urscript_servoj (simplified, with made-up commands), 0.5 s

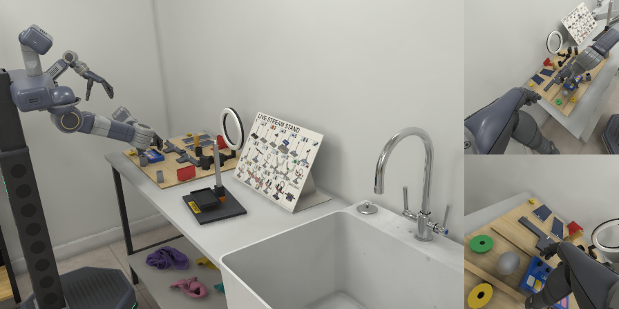R joints 0 64 -84 84 27 -88 84, 486 86 43, 0 0 -100, 100 -2 0, 86, tips 15 -4 125, 24 97 125, 6 97 125, -10 40 66, -22 39 60. L joints 96 85 -54 110 112 -90 -2, 348 330 292, -8 -16 -98, -91 42 0, 96, tips 15 12 123, 21 -106 124, 4 -106 125, -12 -107 122, -28 -104 102. Torso joints 540. Base. Camera -235 -2038 828, 45 82 -36, 86 -51 -8
right: servoj([-0.0077, 1.1212, -1.4725, 1.4705, 0.4673, -1.5405, 1.4581])
right: rq_move(26)
right: set_thumb([0.015, -0.004, 0.125])
right: set_index([0.024, 0.097, 0.125])
right: set_middle([0.006, 0.097, 0.125])
right: set_ring([-0.010, 0.040, 0.066])
right: set_little([-0.022, 0.039, 0.060])
left: servoj([1.6754, 1.4841, -0.9386, 1.9187, 1.9616, -1.5679, -0.0392])
left: rq_move(0)
left: set_thumb([0.015, 0.012, 0.123])
left: set_index([0.021, -0.106, 0.124])
left: set_middle([0.004, -0.106, 0.125])
left: set_ring([-0.012, -0.107, 0.122])
left: set_little([-0.028, -0.104, 0.102])
set_torso([0.540])
set_base([0.000, 0.000, 0.0000])

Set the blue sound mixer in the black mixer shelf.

right: servoj([-0.0043, 1.1172, -1.4957, 1.4619, 0.4638, -1.5192, 1.4737])
right: rq_move(37)
right: set_thumb([0.015, -0.001, 0.125])
right: set_index([0.024, 0.092, 0.125])
right: set_middle([0.006, 0.093, 0.125])
right: set_ring([-0.010, 0.040, 0.065])
right: set_little([-0.021, 0.039, 0.060])
left: servoj([1.6752, 1.4851, -0.9377, 1.9181, 1.9626, -1.5685, -0.0389])
set_base([0.000, 0.000, -0.0002])
